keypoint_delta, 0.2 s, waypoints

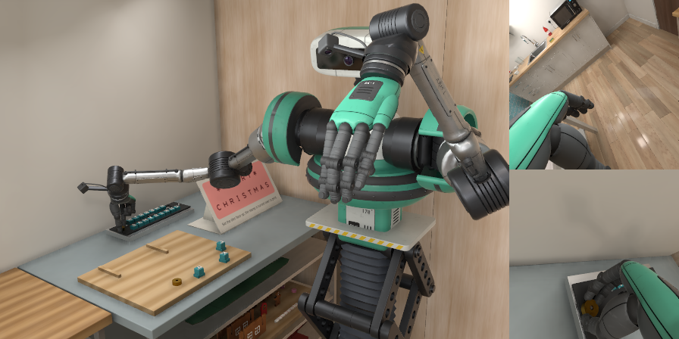R -465 690 1658, 0 100 0, -15 1 99, 17, tips 14 27 124, 24 58 125, 5 60 125, -9 40 59, -21 39 54. L 122 233 702, 0 100 0, 61 0 79, 96, tips 15 12 123, 21 -106 124, 4 -106 125, -13 -107 122, -28 -104 102. Base. Camera 728, -1 29 96, 100 3 0

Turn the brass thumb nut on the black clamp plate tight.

R499502499493500514512500484t503516496i499492497m500492497r499500499l500500499 L499500499501501501501501501 B500500500
